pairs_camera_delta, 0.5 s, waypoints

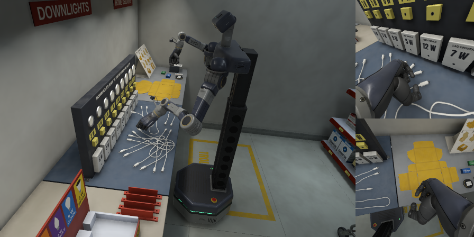R -22 -435 1821, 16 99 -3, -69 14 71, 10, tips 17 29 106, 18 65 108, 6 43 75, -10 41 66, -21 39 59. L -239 55 1467, -41 57 71, 68 -33 65, 11, tips 17 -29 106, 17 -65 108, 7 -44 74, -10 -40 66, -21 -39 59. Base. Camera 850, 8 -86 -50

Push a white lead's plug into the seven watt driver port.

R: position x=-1 y=+0 z=+1 rotation rx=+0.0 ry=-0.3 rz=+0.0 grip=-1 thumb thumb_x=+0 thumb_y=+0 thumb_z=+0 index index_x=+0 index_y=+1 index_z=+0 middle middle_x=+0 middle_y=+0 middle_z=+0 ring ring_x=+0 ring_y=-1 ring_z=+0 little little_x=+0 little_y=+0 little_z=+0 | L: position x=+0 y=+5 z=+1 rotation rx=-0.1 ry=-0.1 rz=+0.0 grip=+1 thumb thumb_x=+0 thumb_y=+0 thumb_z=+0 index index_x=+0 index_y=+0 index_z=+0 middle middle_x=+0 middle_y=+0 middle_z=-1 ring ring_x=+0 ring_y=+0 ring_z=+0 little little_x=+0 little_y=+0 little_z=+0 | base forward=+0 left=+0 turn_left=+0.0
